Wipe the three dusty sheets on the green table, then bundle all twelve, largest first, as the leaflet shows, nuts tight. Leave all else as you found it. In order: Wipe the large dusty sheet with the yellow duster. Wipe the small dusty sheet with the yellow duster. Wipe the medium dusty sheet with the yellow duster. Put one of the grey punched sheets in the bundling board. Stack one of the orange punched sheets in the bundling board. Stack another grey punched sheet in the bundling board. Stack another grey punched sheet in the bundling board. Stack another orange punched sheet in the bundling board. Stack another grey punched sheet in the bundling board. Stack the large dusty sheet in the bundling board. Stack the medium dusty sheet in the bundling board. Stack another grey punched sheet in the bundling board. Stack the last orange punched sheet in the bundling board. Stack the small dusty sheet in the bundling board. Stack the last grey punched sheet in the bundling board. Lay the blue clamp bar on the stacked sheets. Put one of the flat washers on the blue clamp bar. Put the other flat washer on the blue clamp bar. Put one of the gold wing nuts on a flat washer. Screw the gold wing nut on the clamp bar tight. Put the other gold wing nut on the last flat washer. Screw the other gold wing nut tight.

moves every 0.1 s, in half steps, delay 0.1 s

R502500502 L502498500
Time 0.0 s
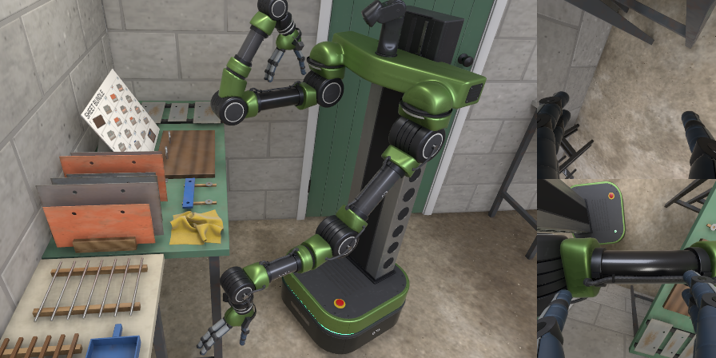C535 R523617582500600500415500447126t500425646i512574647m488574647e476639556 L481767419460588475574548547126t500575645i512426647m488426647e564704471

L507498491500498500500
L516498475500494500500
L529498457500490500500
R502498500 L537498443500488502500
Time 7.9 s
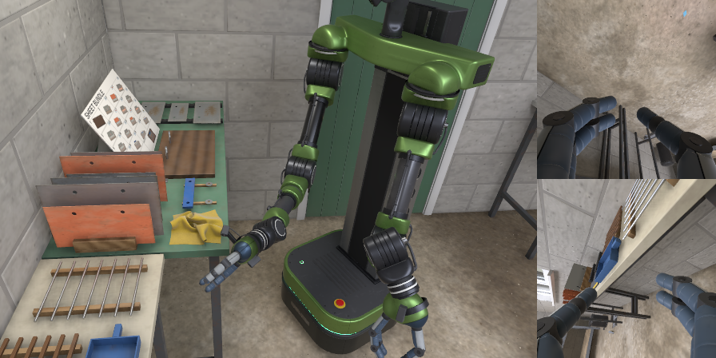C535 R476693410431531435484582555069t500456646i512543647m488543647e539690539 L578697370486592463582490444024t500521646i512480646m488480646e599701462

R581612479547466480500
R583604489546468478500
R588596501546468476500
R591588509548470476500
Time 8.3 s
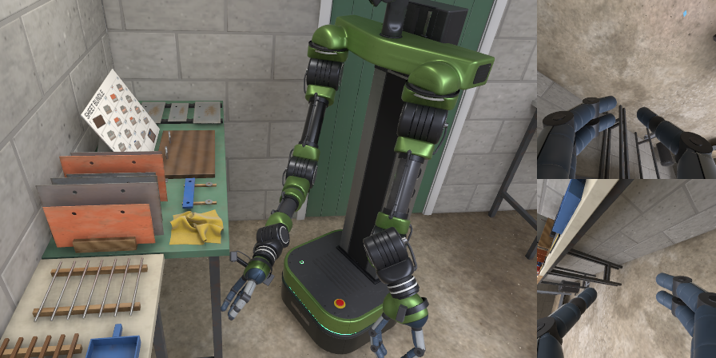C535 R490713406450556434480566572069t500456646i512543647m488543647e540690538 L578697370486592463582490444024t500521646i512480646m488480646e599701462

R594580516548472476500
R598572522548474476500
R601558530548474476500
R603546538550476476500
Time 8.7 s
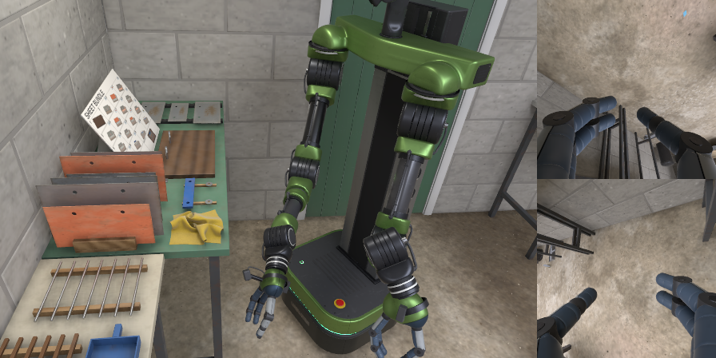C535 R507728409469579447475547585069t500456646i512543647m488543647e542689537 L578697370486592463582490444024t500521646i512480646m488480646e599701462

R608528545550478476500
R613516551552478478500
R617496559552480478500
R620480562552480480500
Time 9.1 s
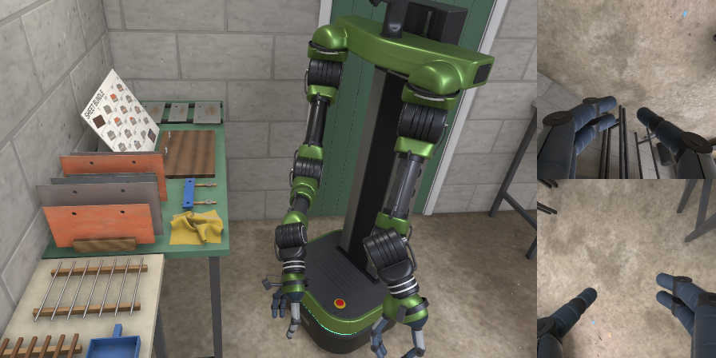C535 R524734415485593467469527591069t500456646i512543647m488543647e545688535 L578697370486592463582490444024t500521646i512480646m488480646e599701462

R611466561549484482500
R595462554541488485500
R563470537527492490500
hold
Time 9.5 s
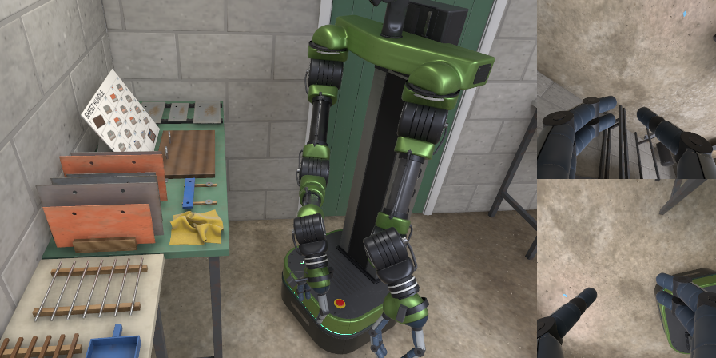C535 R545729427498600496461503592069t500456646i512543647m488543647e550685531 L578697370486592463582490444024t500521646i512480646m488480646e599701462

hold
hold
hold
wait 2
R500496502
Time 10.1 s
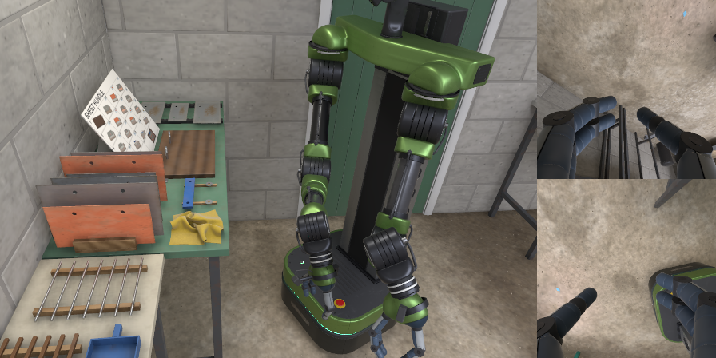C535 R547728428500600500460500592069t500456646i512543647m488543647e551684530 L578697370486592463582490444024t500521646i512480646m488480646e599701462

R500496504
hold
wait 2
L500496502
R502492502 L500492502
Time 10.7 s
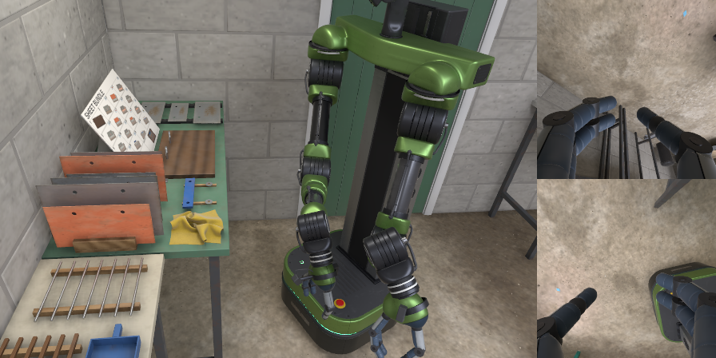C535 R547728429500600500460500592069t500456646i512543647m488543647e551684530 L578697370486592463582490444024t500521646i512480646m488480646e599701462

R502484502e500482496 L500484502e498484498
R500472502e500470496 L500472502e500472498
R500460502e500456496 L500460504e500460500
R500452502e500450496 L500452504e500452498
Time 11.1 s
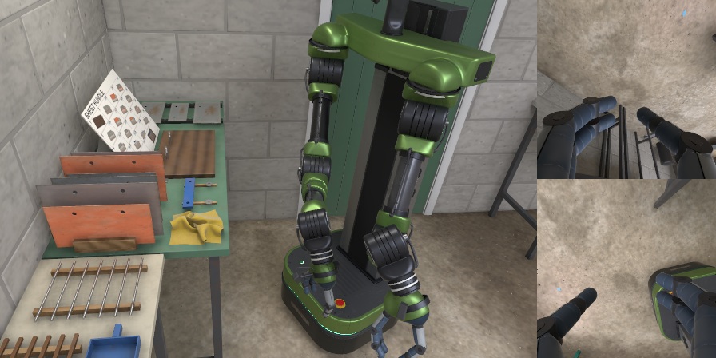C535 R547725428500600500460500592069t500456646i512543647m488543647e551682530 L578694370486592463582490444024t500521646i512480646m488480646e599699462

R500442502e500446496 L500442504e498446496
R500436502e500442496 L500434502e497442492
R500436502e500442496 L502434502e497442492
R500440502e500442496 L502440502e498444494
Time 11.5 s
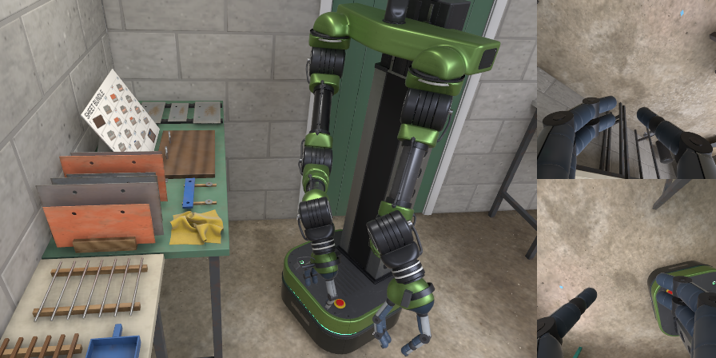C535 R547715428500600500460500592069t500456646i512543647m488543647e551673530 L578684370486592463582490444024t500521646i512480646m488480646e598691461

R500444502e500444496 L502444502e500446498
R500444504e500444496 L500446502e500446498
R500444504e500444498 L500444502e498446498
R500446504e500444498 L500446504e500446498
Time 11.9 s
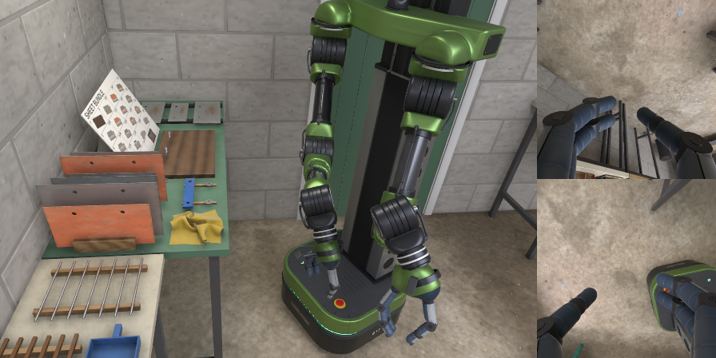C535 R547706428500600500460500592069t500456646i512543647m488543647e551664530 L578675370486592463582490444024t500521646i512480646m488480646e598681461

R502446502e500444496 L500446504e500446498
R502448502e500444496 L500448504e500448498
R502446502e500444496 L500446502500500500500e498446496
R500448502e500444496 L500446502e500446498
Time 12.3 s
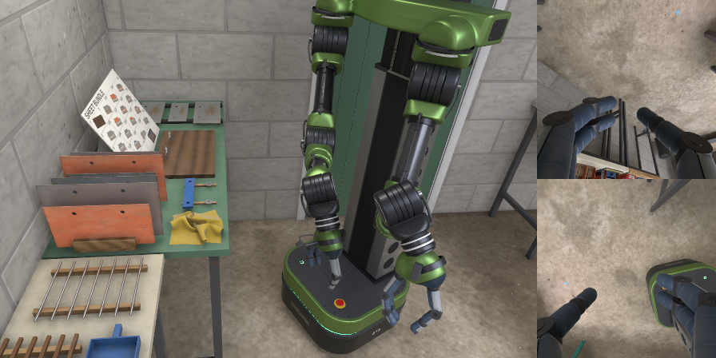C535 R547697428500600500460500592069t500456646i512543647m488543647e551655530 L578666370486592463582490444024t500521646i512480646m488480646e598672461

R500446502e500444496 L500444502e500446498
R500444504e500444496 L500444504e500446498
R500444504e500444496 L500444504e500446498
R500444504e500444496 L500444502e500446498
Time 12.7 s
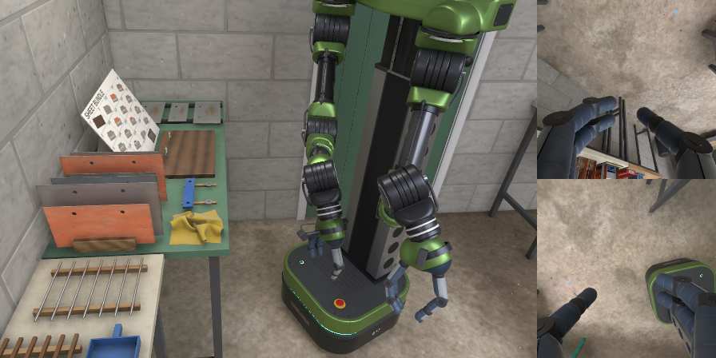C535 R547687428500600500460500592069t500456646i512543647m488543647e551646530 L578657370486592463582490444024t500521646i512480646m488480646e598663461

R500448504e500444496 L502448502e500446500
R500444502e500442496 L502444502e500446498
R500446502e500442496 L502444504e500446498
R500444502e500442496 L500444504e500446498
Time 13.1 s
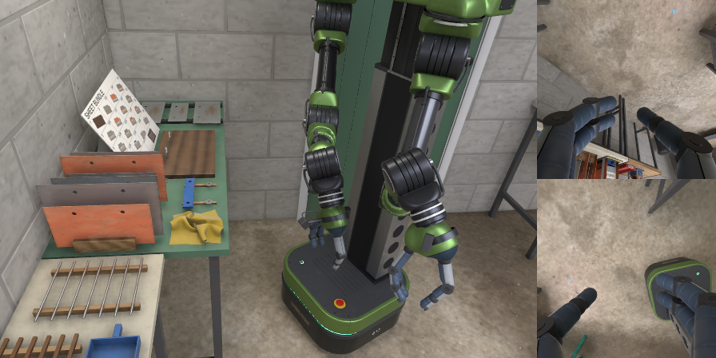C535 R547678428500600500460500592069t500456646i512543647m488543647e551637530 L578648370486592463582490444024t500521646i512480646m488480646e598654461

R500446504e500444496 L500444504e500446498
R500448504e500444498 L500448502e500446500
R500454504e500444498 L500454502e502448504
R500464502e500452498 L500466502e502458504
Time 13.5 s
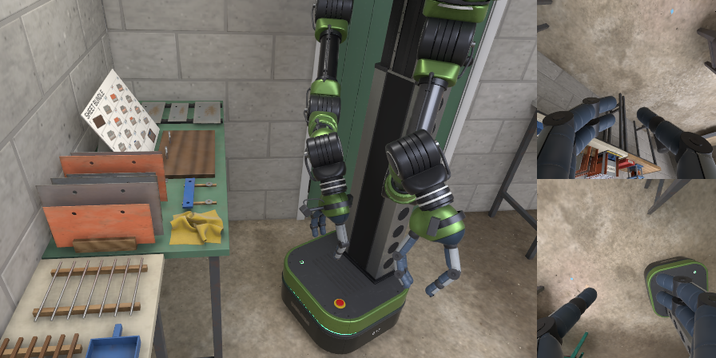C535 R547670428500600500460500592069t500456646i512543647m488543647e551628530 L578640370486592463582490444024t500521646i512480646m488480646e598645461

R500476502e500468496 L500478504e500472502
L500488504
hold
hold
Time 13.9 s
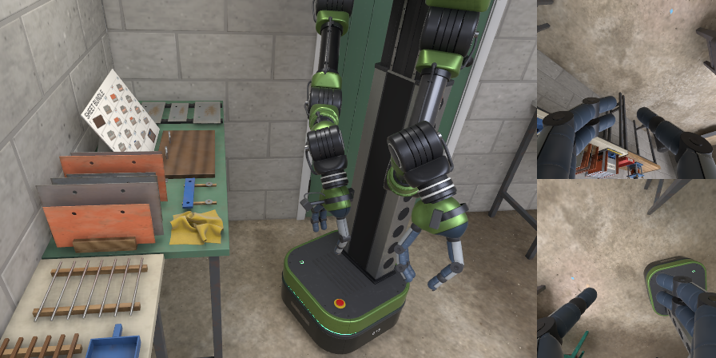C535 R547666428500600500460500592069t500456646i512543647m488543647e551622530 L578636370486592463582490444024t500521646i512480646m488480646e599640462

hold
R502498504 B504496496
R502498504 B512488487
R496498504500500500500 B521478477
B530470468
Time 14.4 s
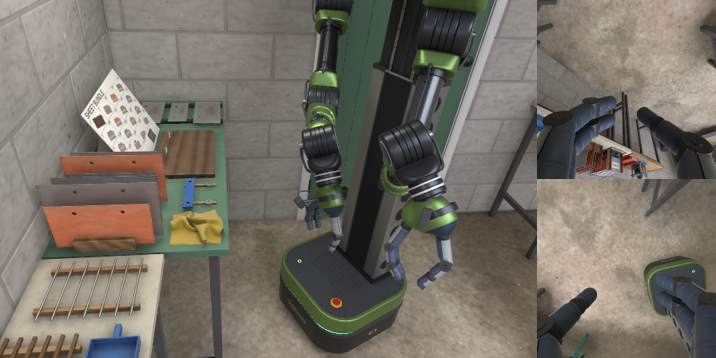C535 R541666431499600500463500593069t500456646i512543647m488543647e547622532 L570635371484592464581491442024t500521646i512480646m488480646e594640463

B537462460
B541457455
B542455453
B542455453
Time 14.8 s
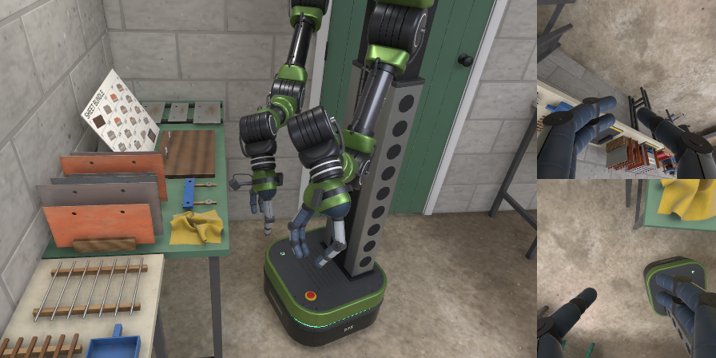C535 R500666446500600500474500597069t500456646i512543647m488543647e523622544 L522635384481592466573490433024t500521646i512480646m488480646e562639470

B539458456
B534463461
B528471468
B520480478
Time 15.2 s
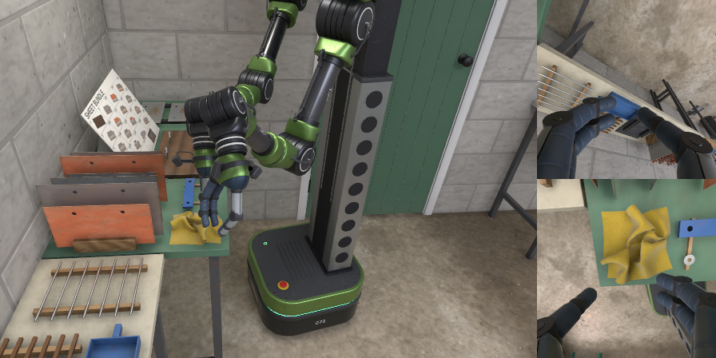C535 R468666465500600500485500599069t500456646i512543647m488543647e498622562 L482635401477592468565490425024t500521646i512480646m488480646e527640484

B511490489
hold
hold
hold
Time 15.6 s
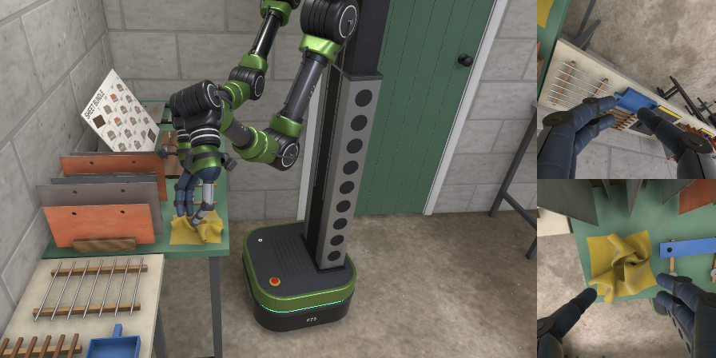C535 R456666472500600500489500599069t500456646i512543647m488543647e491622568 L468635407476592469562490422024t500521646i512480646m488480646e516640489

R498498504
hold
hold
hold
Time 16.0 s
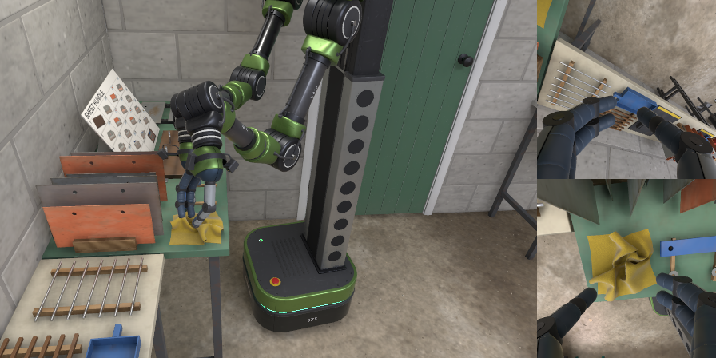C535 R456666472500600500489500599069t500456646i512543647m488543647e491622568 L468635407476592469562490422024t500521646i512480646m488480646e516639489

hold
hold
hold
hold
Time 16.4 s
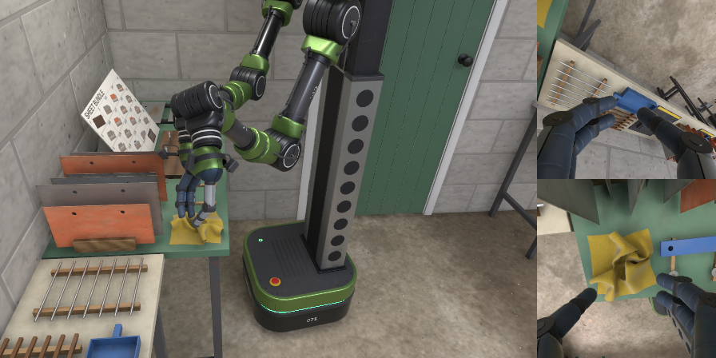C535 R457666472500600500489500599069t500456646i512543647m488543647e491622568 L468635407476592469562490422024t500521646i512480646m488480646e516639489

R500502502t500501500i500499500m500499500
R504524500500502500500t500503500i500498500m500498500
R508552495500506500500t500515498i500489499m500489499
R511582491500510500500t500503500i500498500m500498500
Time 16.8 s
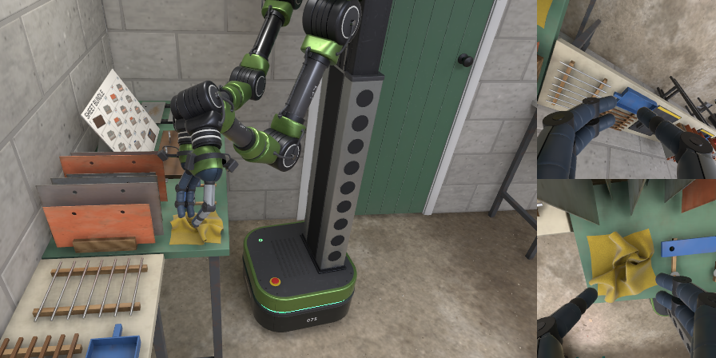C535 R457668472500600500490500599066t500458646i512541647m488541647e491622568 L468635407476592469562490422024t500521646i512480646m488480646e516639489

R511600489498512500500t500516497i500487498m500487498
R511602491498510500500t500496500i500502500m500502500
R510594495498508500500i500502500m500502500
R506580498t500492501
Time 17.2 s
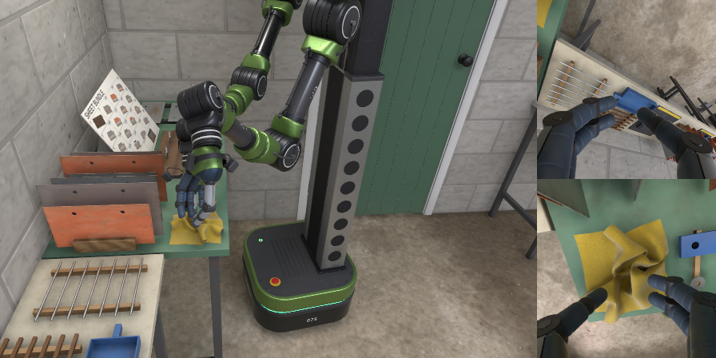C535 R458685470500600500496500600050t500467644i512534646m488534646e492621567 L468635407476592469562490422024t500521646i512480646m488480646e516639489

R504566502
R502542504
hold
hold
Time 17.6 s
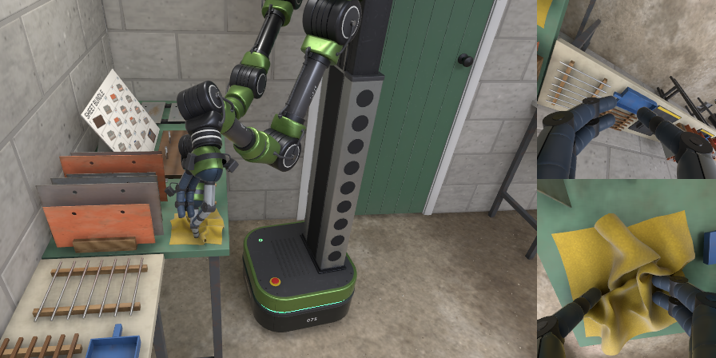C535 R459695469501600500498500600059t500462645i512538646m488538646e491619565 L468635407476592469562490422024t500521646i512480646m488480646e516639489

hold
Ri500500501
hold
Rt500505501i500495501m500495501
Rt500505500m500495500
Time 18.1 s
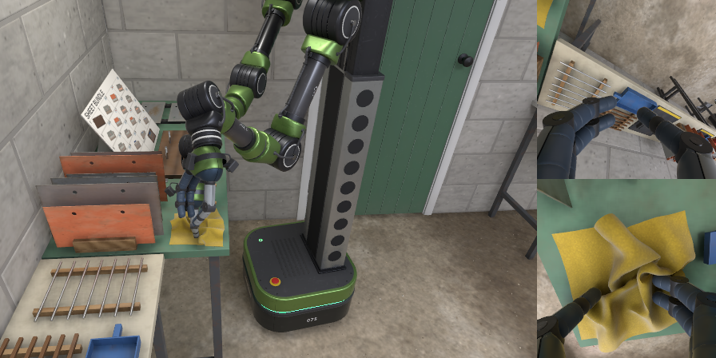C535 R459695469500600500498500600059t500462645i512538646m488538646e491619564 L468635407476592469562490422024t500521646i512480646m488480646e516639489

Rt500505500
Rt500505500i500495500m500495500
Rt500505500i500495500m500495500
Rt500505500m500495500
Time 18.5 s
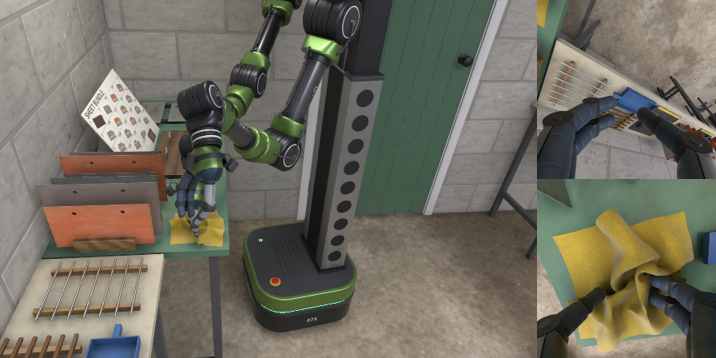C535 R459695469500600500498500600049t500468645i512535646m488532647e491619564 L468635407476592469562490422024t500521646i512480646m488480646e516639489

Rt500505500i500495500m500495500
Rt500505500i500495500m500495500
Rt500505500m500495500
R502504504t500505500i500496500m500495500
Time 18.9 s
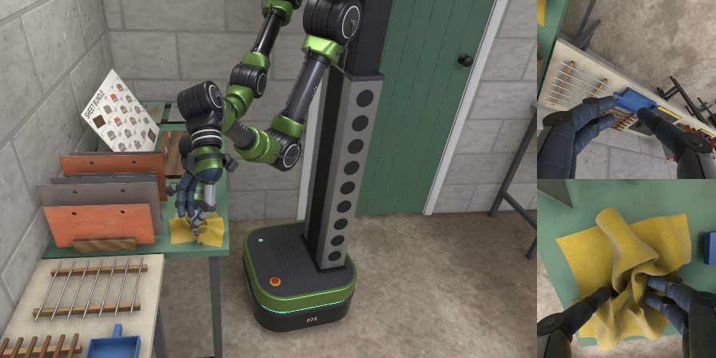C535 R459695469500600500498500600039t500473645i512531646m488527646e491619564 L468635407476592469562490422024t500521646i512480646m488480646e516639489

Rt500505500i500496500m500495500
Rt500505500i500496500m500495500
Rt500505500i500496500m500495500
Rt500505500i500496501m500495500
